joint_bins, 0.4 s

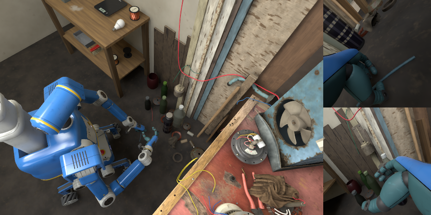R joints -5 25 -16 110 75 -38 23, 478 -63 389, 0 94 -34, 100 0 0, 64, tips 15 7 124, 21 87 125, 4 87 125. L joints 28 22 -81 53 -14 -18 80, 462 98 12, 0 0 -100, -90 44 0, 12, tips 18 -28 106, 18 -66 108, 6 -43 75. Torso joints 143. Base. Camera 296 -557 1740, 23 41 -88, 91 -42 4

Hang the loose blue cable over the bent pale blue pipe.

128 128 128 128 128 128 128 171 128 128 128 128 128 128 128 128 128 128 126 129 124 127 130 128 31 128 128 128 128 128 128 128 128 128 128 128 128 128
